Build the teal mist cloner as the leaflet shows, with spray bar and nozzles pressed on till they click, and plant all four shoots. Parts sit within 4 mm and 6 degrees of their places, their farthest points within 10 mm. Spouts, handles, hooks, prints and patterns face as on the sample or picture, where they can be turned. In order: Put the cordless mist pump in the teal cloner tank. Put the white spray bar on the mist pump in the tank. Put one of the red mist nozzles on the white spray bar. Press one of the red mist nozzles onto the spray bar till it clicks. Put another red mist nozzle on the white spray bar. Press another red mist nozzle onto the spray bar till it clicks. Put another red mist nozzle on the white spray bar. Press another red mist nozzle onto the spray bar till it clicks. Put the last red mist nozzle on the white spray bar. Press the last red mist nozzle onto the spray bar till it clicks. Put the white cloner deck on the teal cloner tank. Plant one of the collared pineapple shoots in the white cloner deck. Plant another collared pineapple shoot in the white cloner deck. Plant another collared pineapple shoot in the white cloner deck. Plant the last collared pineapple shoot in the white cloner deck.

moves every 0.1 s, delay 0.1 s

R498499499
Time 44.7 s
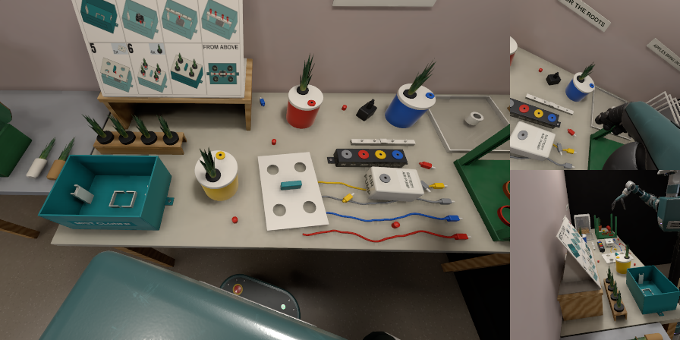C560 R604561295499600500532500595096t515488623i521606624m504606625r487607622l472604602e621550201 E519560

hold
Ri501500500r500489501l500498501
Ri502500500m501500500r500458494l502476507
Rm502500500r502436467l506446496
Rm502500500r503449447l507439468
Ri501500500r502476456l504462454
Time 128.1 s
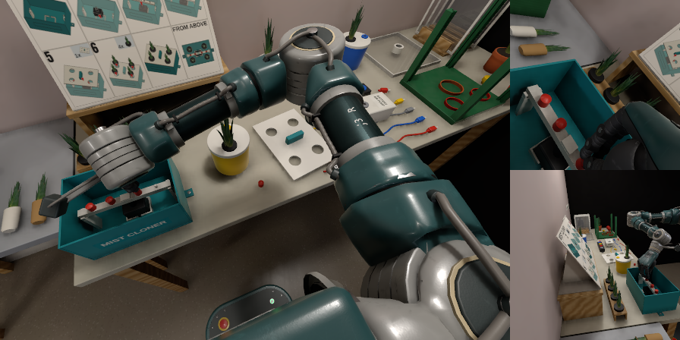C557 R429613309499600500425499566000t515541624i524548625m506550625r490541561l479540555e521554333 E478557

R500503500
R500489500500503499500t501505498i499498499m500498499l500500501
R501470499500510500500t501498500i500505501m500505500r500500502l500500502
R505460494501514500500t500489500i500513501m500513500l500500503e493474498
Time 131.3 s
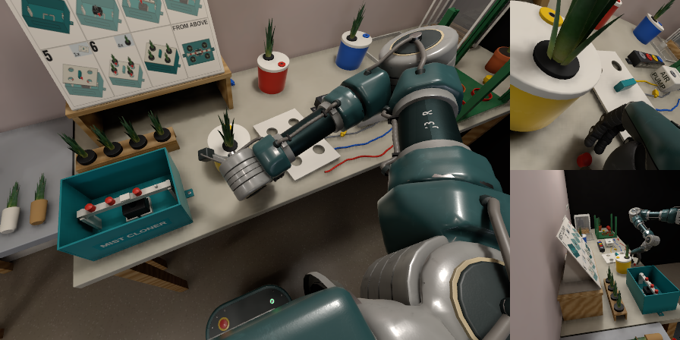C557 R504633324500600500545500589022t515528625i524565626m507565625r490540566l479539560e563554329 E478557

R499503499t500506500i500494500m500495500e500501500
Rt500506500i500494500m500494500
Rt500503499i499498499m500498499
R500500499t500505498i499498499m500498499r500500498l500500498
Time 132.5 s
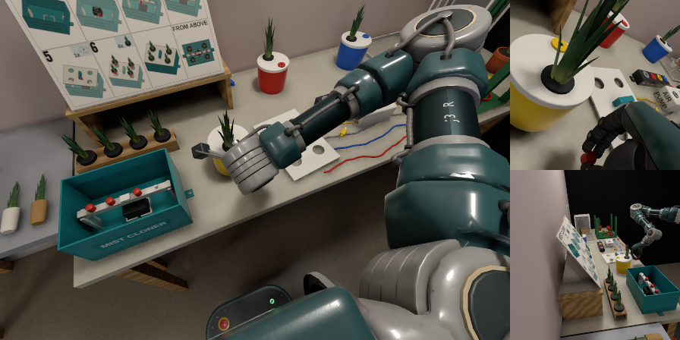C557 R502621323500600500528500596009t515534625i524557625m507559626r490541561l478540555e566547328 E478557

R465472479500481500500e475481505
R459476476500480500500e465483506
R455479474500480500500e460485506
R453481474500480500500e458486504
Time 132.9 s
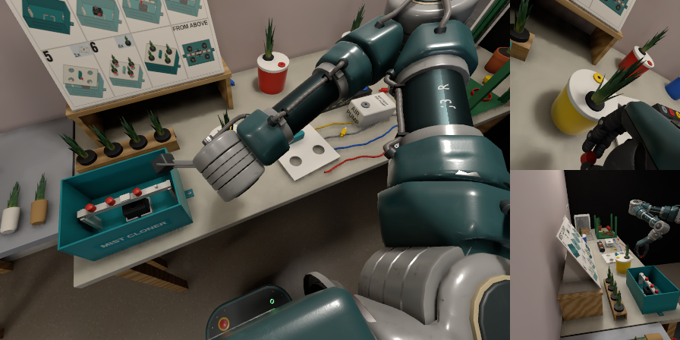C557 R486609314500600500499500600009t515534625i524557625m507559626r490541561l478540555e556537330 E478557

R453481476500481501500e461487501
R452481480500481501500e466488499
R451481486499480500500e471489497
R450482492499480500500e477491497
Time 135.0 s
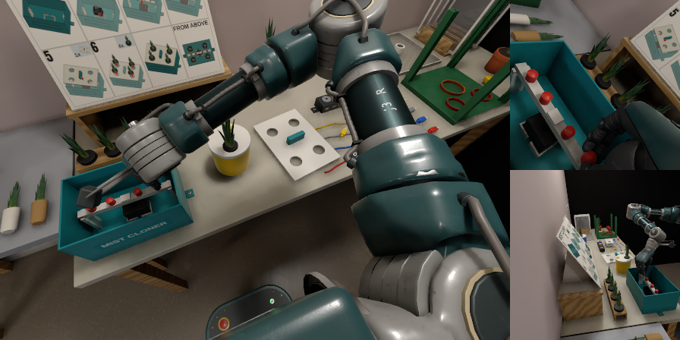C557 R441613312499600499425500567009t516534625i524558626m507559626r490541561l478540555e532542333 E478557

hold
hold
R500501499500499500500t500503499i500499499m500498499
R500501499500498500500t500499500i500499500m500499500
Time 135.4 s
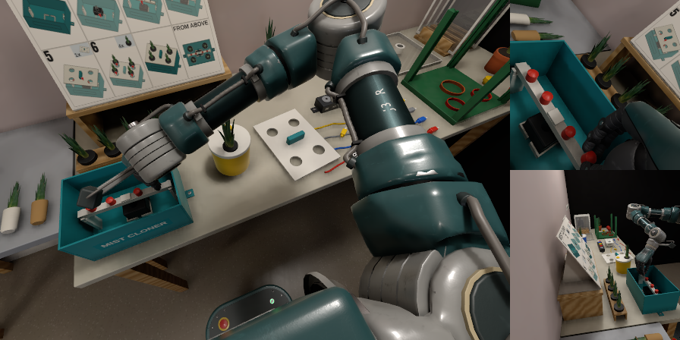C557 R441614312499600499425500567009t516534625i524558626m507559626r490541561l478540555e532542333 E478557

Ri500501500m500501500
Rt500499500i500502500m500502500
Rt500498500i500503500m500503500
R499500498t500497500i500504500m500504500
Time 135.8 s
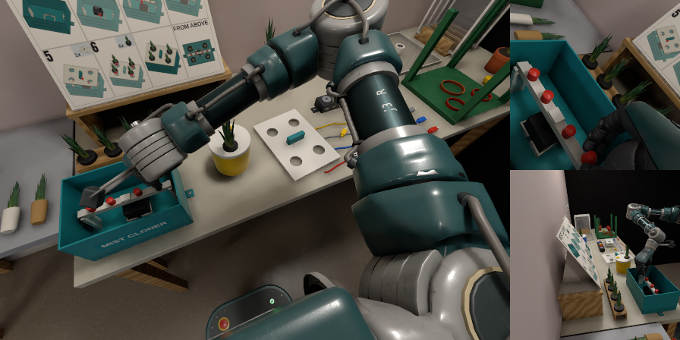C557 R441614312499600499424500565012t515533625i524559626m507561626r490541561l478540555e532542333 E478557

Rt500496500i500505500m500504500r500500502l500500502
R499498498
R499494499500501500500m500501500r500500503
R500489499l500500502
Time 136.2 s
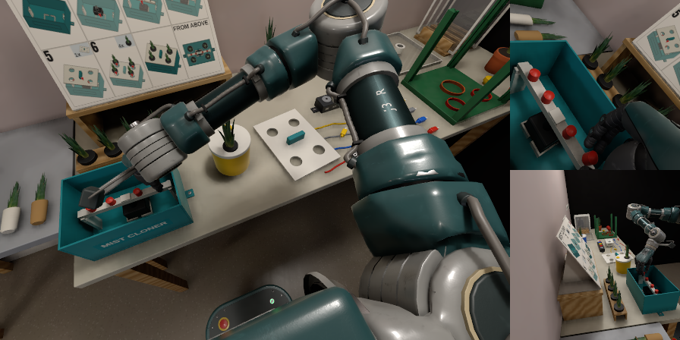C557 R441614312499600499424500566021t515529625i524564626m507565626r490541562l478540557e532542333 E478557

R499488499501501499500t500501500r500500502
R498491500t500506500i500496500m500496500r500499503l501499502
R496495501t500507500i500494500m500494500
R497497501t500507500i500494500
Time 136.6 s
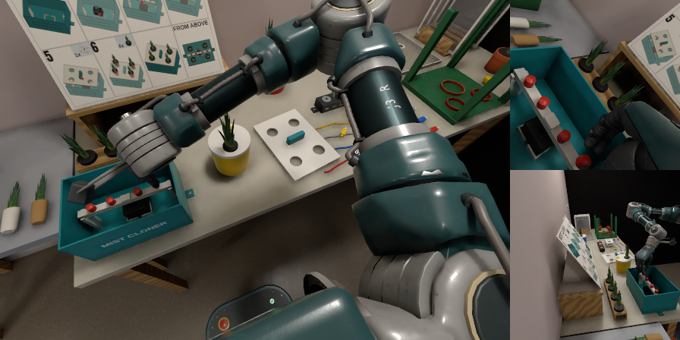C557 R441609312500600500425500566016t515532625i524563626m507563626r491540566l479539559e532540332 E478557

Rt500507499i500494499m499494499
R499501499t500507500i500494500m499494500
Rt500506500i500494500m500495500
Rt500504500i500495500m500495500
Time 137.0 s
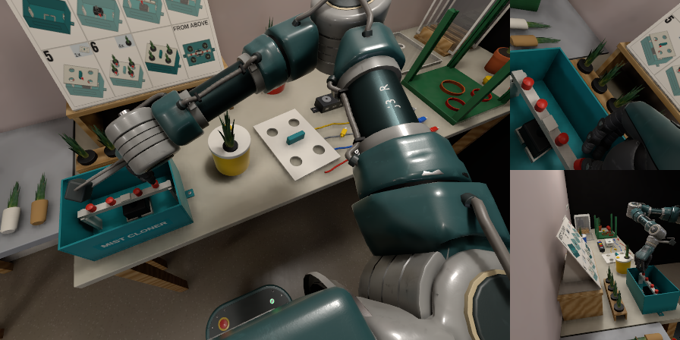C557 R440609313500600500425500566001t515540625i524555626m506555625r491540566l479539560e532539332 E478557

Rt500503498i499498499m500499499
Rt500509497i499496498m500497498r499501498l500500499
Rt501515494i498494497m500494497r500500497l500500497
Rt501514495r500500497l501500497
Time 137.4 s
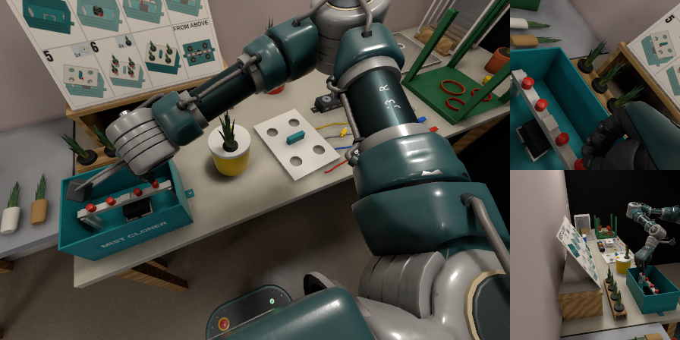C557 R440609313500600500425500566000t515544624i524552625m506553625r490540565l479539559e531540332 E478557

Rt500503499i499498500m500499500r500500497
R501501499r500500497l501500497
R502503499r500500497l500500498
R501504498r500501498l500501498
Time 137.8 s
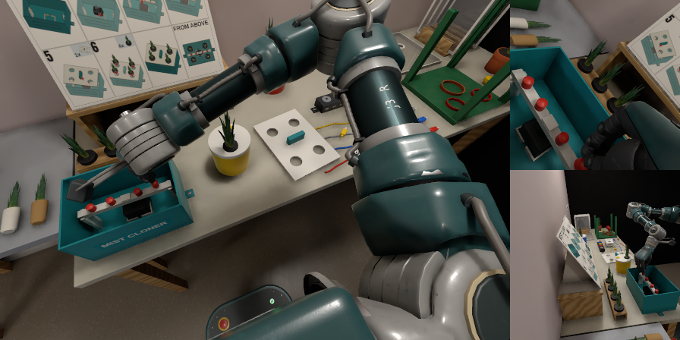C557 R440610313500600500425500566000t515544624i524552626m507553625r490540562l479539555e532540332 E478557

R499506497
R499514497l500501500e495506500
R500521499
R501520500t501507498i499496498m499497498
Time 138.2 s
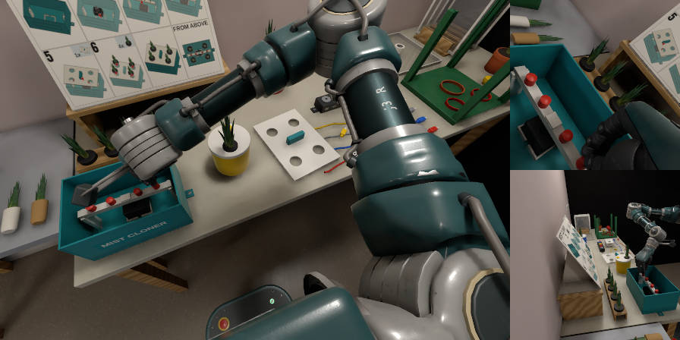C557 R440613313500600500425500566000t515543624i523552626m507553625r490541560l479540554e531541333 E478557

hold
Rm500497499r499500501l500500501
hold
R501515501
R501507501
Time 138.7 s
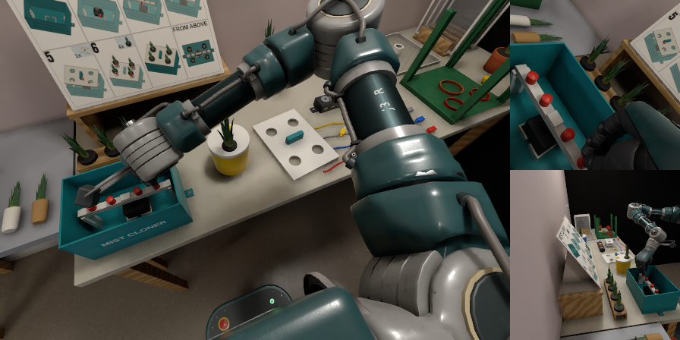C557 R440613313499600500425499566000t514544624i523552625m506553625r490541561l479540555e530542334 E478557

R501496501t501506498i500497499
R502478504500502499500t501501499i500501500m500501500r500500501l501499501
R505462509501503500500t500490500i501509500m500508500r500500502l501499503e512476496
R511461518501503500500t500484500i500514500m500513500r501499503l501498503e523476496
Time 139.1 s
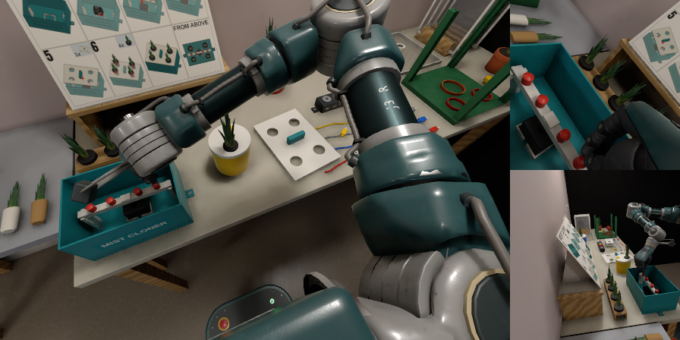C557 R441609313501600499426501567000t515544624i524552625m507553625r490541562l479540556e533539332 E478557

R516470529500504500500t500484500r500499503e531485497
R519483540500504500500t500490500r500500502l500500502e534496498
R521493546500504500500e534502498
R523500547500503500500r500501501e533505497
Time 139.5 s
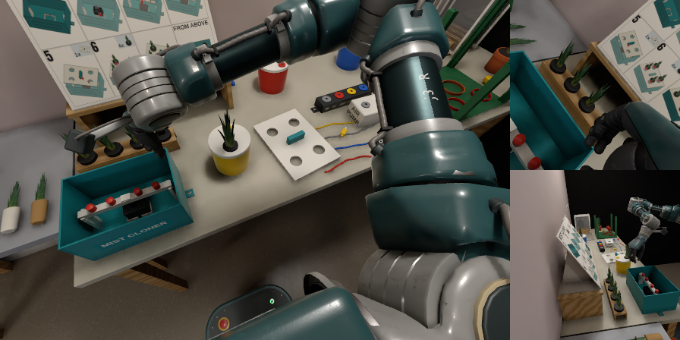C557 R447596326500600500430500571022t515529624i524566625m507565625r490540565l479538559e544532331 E478557

R525503545500503500500e531507496
R528504543500503500500e531508495
R532505541501503500500e531509494
R536505537501504500500e532508492
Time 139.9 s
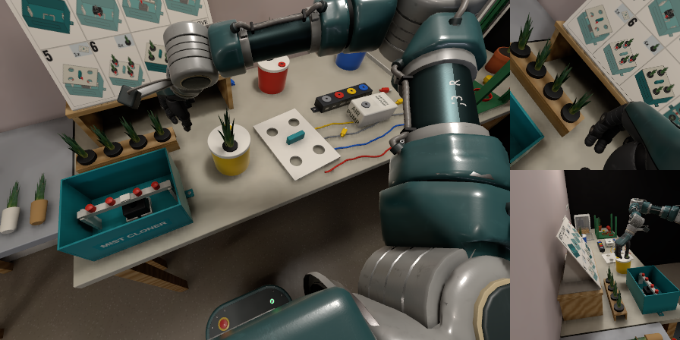C557 R458597346500600499433501574024t515527624i524566625m507566625r490540566l479539560e558535329 E478557

R540506532500504500500e533508490
R544505526500504500500e536508487
R547505521501503500500e538509484
R549505515501503500500e538509481
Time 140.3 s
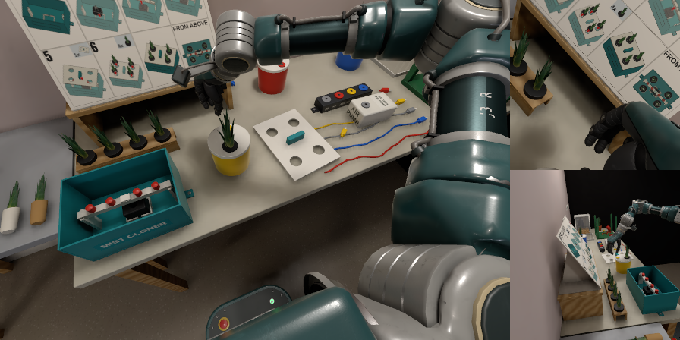C557 R475600361500600499437500578024t515527624i524566625m507566625r490540566l479539560e572538324 E478557

R551505509500504499500e539509478
R552504503500504499500e540510474
R552505499500503500500e540510470
R552506495500503500500
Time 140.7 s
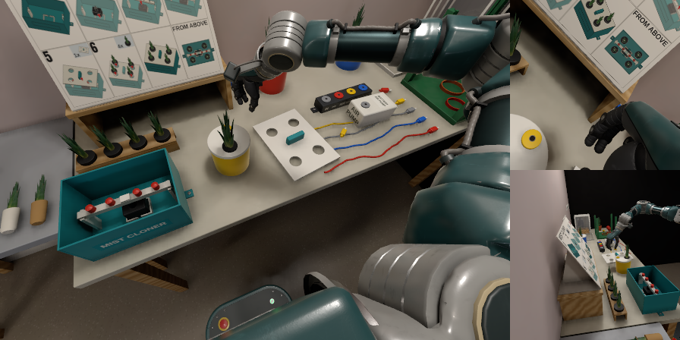C557 R497602366500600500442500581024t515527624i524566625m507566625r490540566l479539560e589542315 E478557

R552509493500503499500
R549515493500503499500
R545522493500504500500
R535530494500504500500
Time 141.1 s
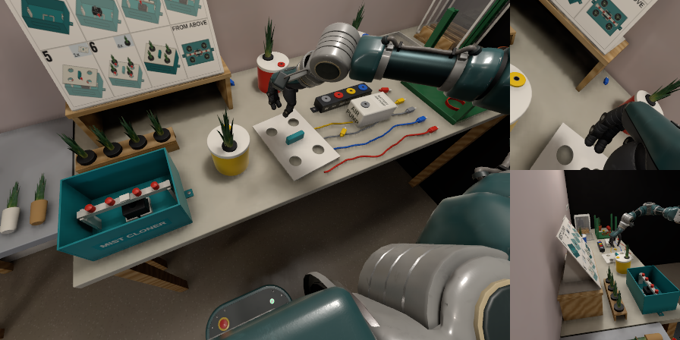C557 R519606364500600500445500584024t515527624i524566625m507566625r490540566l479539560e604548301 E478557

R524534496500504499500
R512530498
R504522498500502500500
R500511498
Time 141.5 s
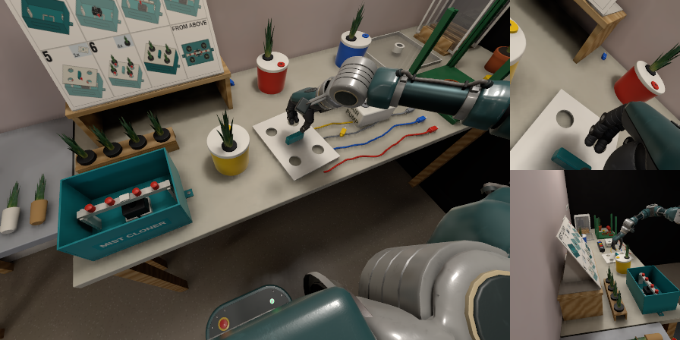C557 R531619363500600500450500586024t515527624i524566625m507566625r490540566l479539560e608552294 E478557

hold
R500499499
hold
R499501499
R497510500
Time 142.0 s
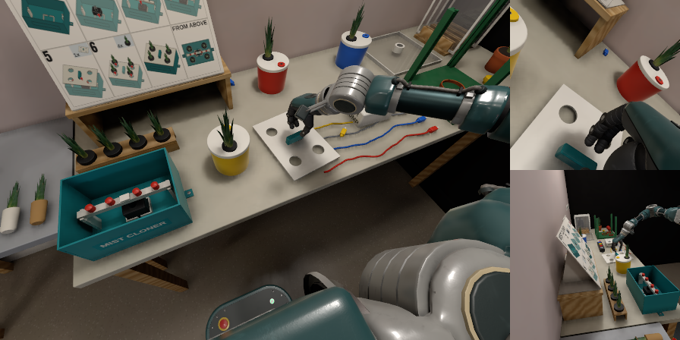C557 R531622363500600500450500587024t515527624i524566625m507566625r490540566l479539560e609552294 E478557

R497520500
R498522500
R499519499t500502500i500498500m500498500
R499511499t500504500i500495500m500496500
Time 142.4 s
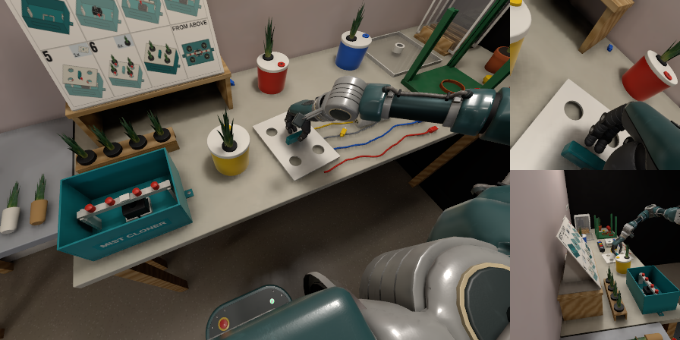C557 R530629363500600500450500587024t515527624i524566625m507566625r490540566l479539560e607553296 E478557

R499504499m500496500
Rt500503500i500495500m500496500
Rt500503500i500495500m500495500
R500500498i500495500
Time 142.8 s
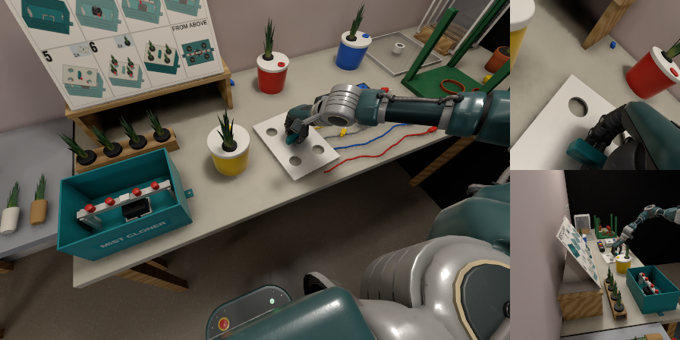C557 R530632363500600500450500587016t515531624i524562625m507562625r490540566l479539560e606554297 E478557

Rt500499500i499499500m499500500
Rt500507498i499497498m499498498r500500499l500500499
Rt501516495i498493497m499494497r500500497l500500497
R499498499t502521493i498490497m500491496l501500497
